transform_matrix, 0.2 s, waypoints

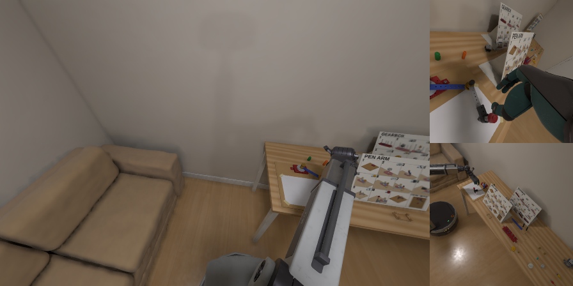R 604 -413 198, 3 1 -100, 28 -96 0, 31, tips 15 25 122, 24 71 123, 6 71 123, -9 31 79, -19 32 70. Base. Camera 35 183 872, 72 12 -68, 16 -99 0
matrix: 0.959 0.283 0.029 0.604 0.283 -0.959 0.013 -0.413 0.031 -0.004 -0.999 0.198; gripper: 0.031; thumb: 0.015 0.025 0.122; index: 0.024 0.071 0.123; middle: 0.006 0.071 0.123; ring: -0.009 0.031 0.079; little: -0.019 0.032 0.070
base: 0.000 0.000 0.000

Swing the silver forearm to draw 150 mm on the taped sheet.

matrix: 1.000 -0.010 0.023 0.637 -0.010 -1.000 0.013 -0.423 0.023 -0.013 -1.000 0.168; gripper: 0.032; thumb: 0.015 0.024 0.122; index: 0.024 0.070 0.123; ring: -0.008 0.031 0.077; little: -0.018 0.033 0.071
